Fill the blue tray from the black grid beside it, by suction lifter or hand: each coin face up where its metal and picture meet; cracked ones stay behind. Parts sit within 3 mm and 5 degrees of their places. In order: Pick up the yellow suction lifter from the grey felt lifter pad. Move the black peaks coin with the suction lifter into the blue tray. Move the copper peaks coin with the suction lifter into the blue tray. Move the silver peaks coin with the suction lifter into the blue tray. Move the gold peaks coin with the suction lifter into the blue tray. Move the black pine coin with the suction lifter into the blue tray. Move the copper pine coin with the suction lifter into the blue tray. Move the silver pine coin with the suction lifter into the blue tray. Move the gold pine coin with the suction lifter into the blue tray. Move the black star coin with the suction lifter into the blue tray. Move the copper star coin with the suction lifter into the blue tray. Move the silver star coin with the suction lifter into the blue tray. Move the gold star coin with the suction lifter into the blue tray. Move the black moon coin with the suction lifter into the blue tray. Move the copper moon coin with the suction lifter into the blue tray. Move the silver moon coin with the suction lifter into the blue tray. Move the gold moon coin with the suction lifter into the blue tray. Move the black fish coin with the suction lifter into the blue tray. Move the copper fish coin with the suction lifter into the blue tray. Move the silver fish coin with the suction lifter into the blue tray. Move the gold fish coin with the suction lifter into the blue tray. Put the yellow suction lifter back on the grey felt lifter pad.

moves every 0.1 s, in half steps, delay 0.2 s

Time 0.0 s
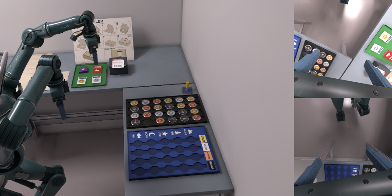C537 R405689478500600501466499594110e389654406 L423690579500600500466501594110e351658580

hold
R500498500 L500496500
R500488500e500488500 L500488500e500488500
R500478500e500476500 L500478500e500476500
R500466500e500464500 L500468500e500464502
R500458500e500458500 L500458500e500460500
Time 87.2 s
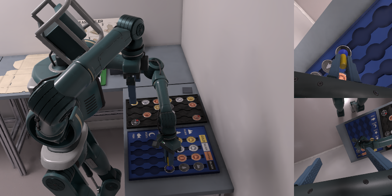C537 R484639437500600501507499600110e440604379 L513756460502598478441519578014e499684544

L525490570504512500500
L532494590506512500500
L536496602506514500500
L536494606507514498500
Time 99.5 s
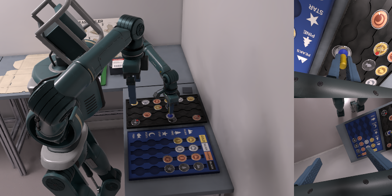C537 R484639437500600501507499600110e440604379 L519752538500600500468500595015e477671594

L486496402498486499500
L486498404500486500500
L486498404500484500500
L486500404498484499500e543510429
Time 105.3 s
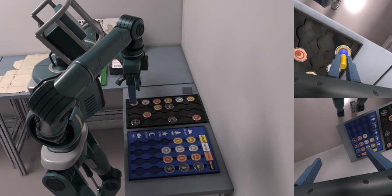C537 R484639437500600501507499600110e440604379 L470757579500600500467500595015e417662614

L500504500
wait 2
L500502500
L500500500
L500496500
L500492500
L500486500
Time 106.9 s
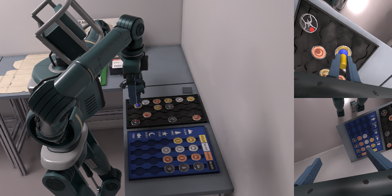C537 R484639437500600501507499600110e440604379 L480752559500600500460500592015e434666614

L548496403499490497500e621516459
L548496403499490497500
L548496405500492500500
L548498405499492502500
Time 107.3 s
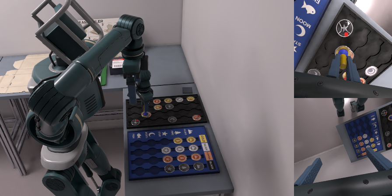C537 R484639437500600501507499600110e440604379 L490751539500600500453500588015e460670606

L548500403498490499500
L548502403498490499500
L548502403498490499500
L548502409500492500500
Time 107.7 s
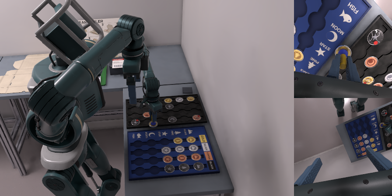C537 R484639437500600501507499600110e440604379 L499751521500600500448500586015e480674591

L543504416501492498500e555508418
L535506432499492497500
L526506450498492499500
L512504475
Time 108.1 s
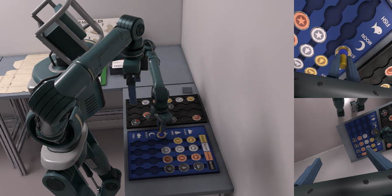C537 R484639437500600501507499600110e440604379 L508752503500600501443499582015e492677574

L505502491
hold
hold
L499508502
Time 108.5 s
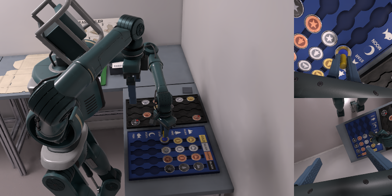C537 R484639437500600501507499600110e440604379 L510753500500600500441500581015e493678571

L499516502
L499520502
L500516500
L500514500
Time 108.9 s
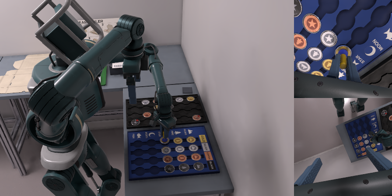C537 R484639437500600501507499600110e440604379 L510756500500600500441500581015e493679571

L500510500498500499500
L501504503490500498500
L500502506477500498500
L498502510470500499500
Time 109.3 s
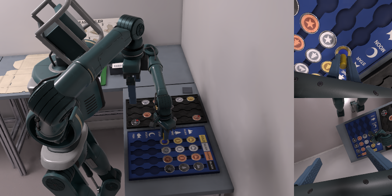C537 R484639437500600501507499600110e440604379 L510757500500600497441503581015e492680572

L496502509468500498500
L497502507481500499500
hold
L500504500
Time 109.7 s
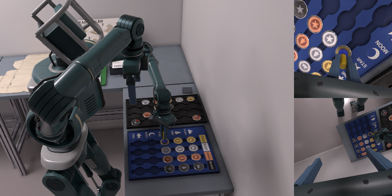C537 R484639437500600501507499600110e440604379 L510757502502598478441519579015e486681582

L500504500500500500500
hold
L500502500
L500494500
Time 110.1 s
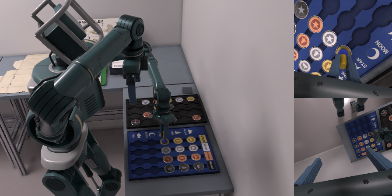C537 R484639437500600501507499600110e440604379 L510757502502597478441519579015e485681582

L501486503500502500500
L505482519504510500500
L511484539509518499500
L519488563511524498500
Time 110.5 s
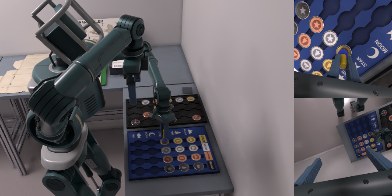C537 R484639437500600501507499600110e440604379 L510755503502598479444518581015e485680583

L527490581513528499500
L530494593515528499500
L531496598515528499500
L530500595513528499500
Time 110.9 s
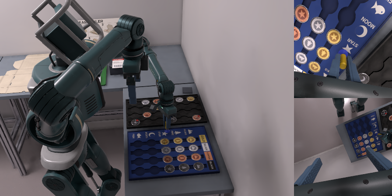C537 R484639437500600501507499600110e440604379 L515752519500599488460511591015e481676589

L530502589514528497500e481482522
L526506572514526497500e489486513
L517508551511522498500e496492505
L508508529506514500500
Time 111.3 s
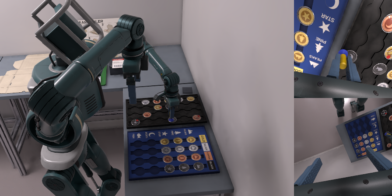C537 R484639437500600501507499600110e440604379 L522753537500600497480503598015e477672594

hold
hold
hold
hold
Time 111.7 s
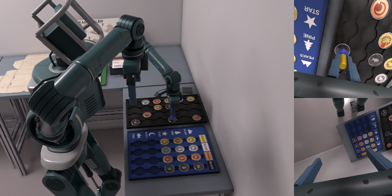C537 R484639437500600501507499600110e440604379 L523754541500600500486500599015e476672595

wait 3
L499512497
L498522495
L499522497
L500514500501500498500
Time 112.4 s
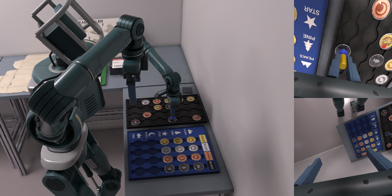C537 R484639437500600501507499600110e440604379 L522757540500600500486500599015e477673594

L500508500
hold
hold
L500502500
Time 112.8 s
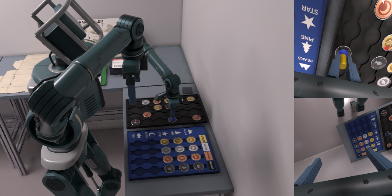C537 R484639437500600501507499600110e440604379 L522757540500600500486500599015e477674594

L500500500
L500498500
L500494500
L500486500
L499480497
L495482481500494500500
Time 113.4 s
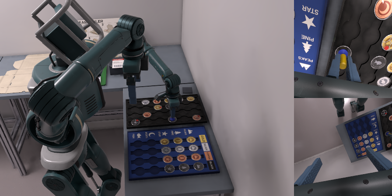C537 R484639437500600501507499600110e440604379 L522756540500600500486500599015e477673594

L487486461500490500500
L480490434500488500500
L477490416500486500500
L470492405500484500500
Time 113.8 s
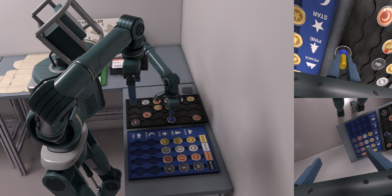C537 R484639437500600501507499600110e440604379 L520753533500600500480500598015e480673591

L468494400498484499500
L469496398498484499500
L471496399500484500500e545508429
L469498398500486500500
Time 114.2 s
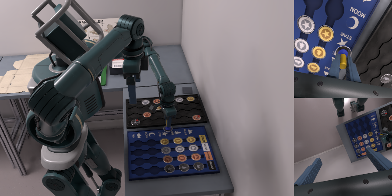C537 R484639437500600501507499600110e440604379 L514752512500600500468500595015e489676580

L470498396498486499500
L470498396497484501500
L469500398498484499500
L467502397500484500500
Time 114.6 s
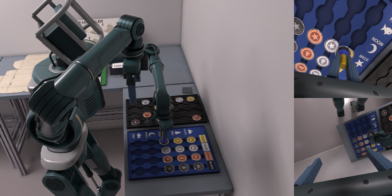C537 R484639437500600501507499600110e440604379 L507751490500600500458500591015e497678563

L468502400500486500500
L471502403498486499500
L473504408498486499500
L477506427498486499500
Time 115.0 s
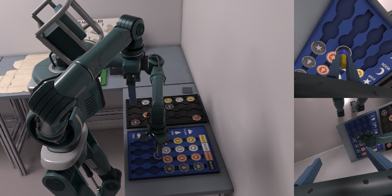C537 R484639437500600501507499600110e440604379 L500752468500600500448500586015e500682542

L483508449500488500500
L491506473500492500500
hold
hold
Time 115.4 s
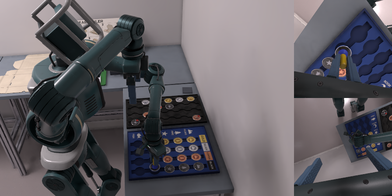C537 R484639437500600501507499600110e440604379 L497753457500600501441499581015e499684531

hold
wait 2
L501498503
hold
hold
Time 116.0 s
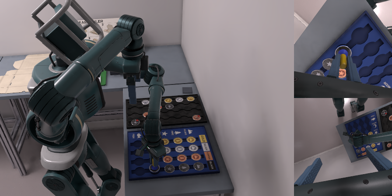C537 R484639437500600501507499600110e440604379 L497753457500600500441500581015e499684531

hold
L501510498
L501518498
L500518500
